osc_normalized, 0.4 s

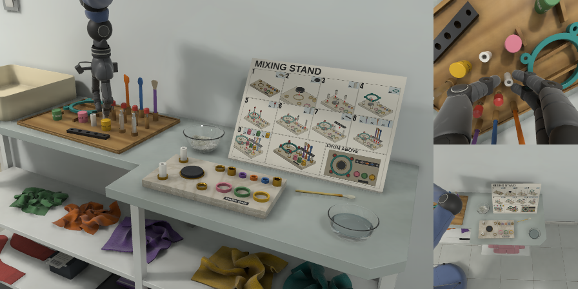R 763 130 53, 1 6 -100, 26 96 6, 22, tips 0 -22 176, 15 22 178, -15 22 178. Base. Camera 134 -1137 518, 62 68 -40, 75 -66 3

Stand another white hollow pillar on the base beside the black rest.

[0.000, 0.000, -0.010, 0.000, 0.000, 0.000, 0.73, 0.000, 0.000, 0.000, 0.000, -0.018, -0.001, 0.000, -0.015, 0.000, 0.000, 0.000, 0.000]
